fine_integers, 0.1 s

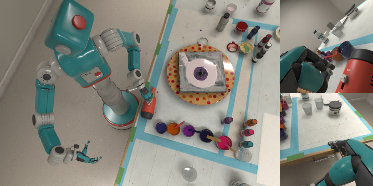R 385 -151 209, -30 68 -66, 94 10 -32, 63, tips 10 -13 78, 13 75 80, 2 76 79, -8 76 77, -18 74 63. L 284 180 110, 44 -3 -90, -89 -18 -43, 0, tips 14 -29 53, 11 -32 82, 4 -29 49, -7 -26 44, -15 -25 39. Camera 533 88 1073, -31 8 -95, 47 88 -8
38519,-15063,20863,-16704,-16187,-3656,6340,990,-1347,7785,1336,7529,7958,214,7618,7911,-814,7634,7675,-1843,7398,6298,28424,18043,11016,-21571,18178,-5259,0,1398,-2925,5336,1128,-3188,8230,372,-2923,4895,-681,-2648,4366,-1478,-2536,3932

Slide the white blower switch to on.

38517,-15062,20859,-16702,-16188,-3654,6340,983,-1362,7777,1342,7659,7884,212,7625,7844,-809,7637,7671,-1839,7364,6328,28680,18038,8569,-21601,18175,-5302,0,1432,-2976,5385,1127,-3091,8228,373,-2858,4975,-683,-2646,4379,-1437,-2545,3969
